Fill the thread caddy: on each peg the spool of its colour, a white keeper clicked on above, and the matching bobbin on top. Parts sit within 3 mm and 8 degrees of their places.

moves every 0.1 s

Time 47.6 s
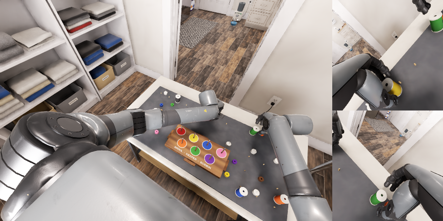C553 R623657342499600499532501595048t517515624i526579625m506579624r487540567e590607233 L571666369500600500425500433043t517483624i526423625m506423624r487460566e473604314

R506508511 L499502499
R502508504
hold
hold
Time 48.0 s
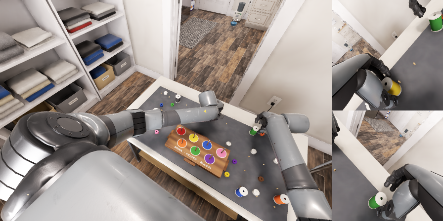C553 R624660345500600500532501595048t517515624i526579625m506579624r487540567e590605237 L571667369500600500426500433045t517484624i526422625m506422624r487460567e473605314

hold
R499503501t500503500i500499500m500499500 L500500500500502500500t500495500i500505500m500505500
R498508501t500507500i500497500m500497500r500500498 L500499500500503500500
R498513501t500502500i500499500m500499500r500500499 Li500505500m500505500
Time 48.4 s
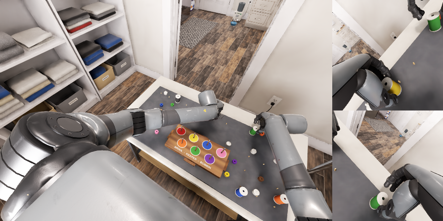C553 R624662346500600500532500595042t517519624i526577625m506577624r487540566e590605238 L571667370500600500424500435037t517480624i526427625m506426624r487460567e473604315

R499517500t500499500r500500501 Lt500496500i500505500m500505500
R500514500r500500501 L500500499t500496500i500505500m500505500
R500509500 Li500505500m500505500
R500504500 Lt500496500i500505500m500505500
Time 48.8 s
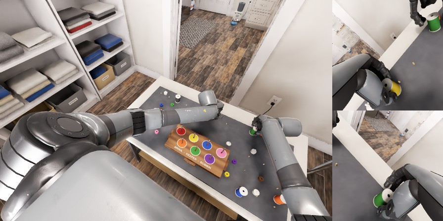C553 R624667346500600500532500595045t517516624i526578625m506578624r487540567e588606239 L571667369500600500424500435029t517477624i525431625m506432624r487460567e472604315

L500500500t500496500i500505500m500505500
Lt500499500i500501500m500501500
Lt500495499i500502499m500501499r500500499
L500499500t500491498i500503499m500503499r500500497
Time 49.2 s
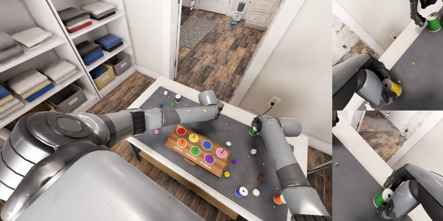C553 R624667346500600500532500595045t517516624i526578625m506578624r487540567e588606239 L571667369500600500424500435026t517476624i525433625m506433625r487460566e473604315

L499491498t500489497i500505498m500504498
L496482495500501500500r500500497e488497505
L488477486t501490498i499506499m500506498r500500497e476499504
L479476477500502500500r500500497
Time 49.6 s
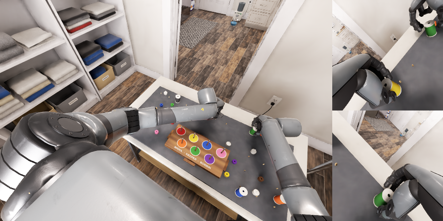C553 R624668346499600500532500595045t517516624i526578625m506578624r487540567e588606239 L568659365500600501423500436024t517474623i525434625m506433624r487460562e467604316

L473477470500503500500r500500497
L471478467499503500500r500500497
L470480466499503500500
L470481465499503501500t501489498r500499497
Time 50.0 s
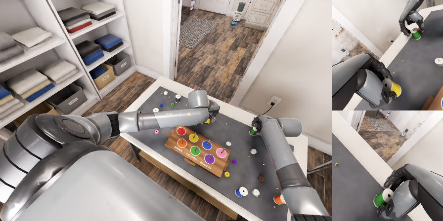C553 R624667346500600500532500595045t517516624i526578625m506578624r487540567e588606239 L557651353501600501421501439024t517475623i525434625m506434624r487460559e450606313

L470482465499503501500
L470484465499503500500
L472488468500503500500r500499499
L476492473
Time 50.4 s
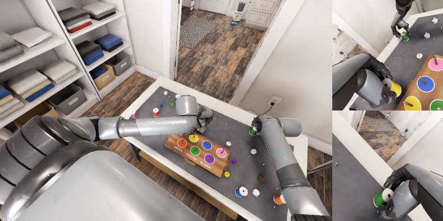C553 R624667346500600500532500595045t517516624i526578625m506578624r487540567e588606239 L544644338501600501418501443024t517475624i525434625m506434624r487458557e436606308

L483498481499501501500
L490504489499501501500
L496504495
Le498497502
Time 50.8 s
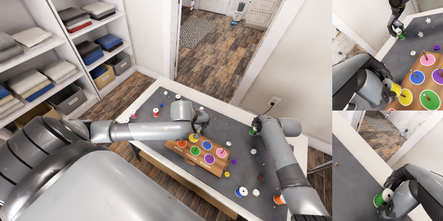C553 R624667346500600500532500595045t517516624i526578625m506578624r487540567e588606239 L539644333500600500417500444024t517475624i525434625m506434624r487458557e430605304

hold
hold
R499500500500498500500t500503500i500497500m500497500 L498504502
R500500500500497500500t500505500i500495500m500495500 L497507504
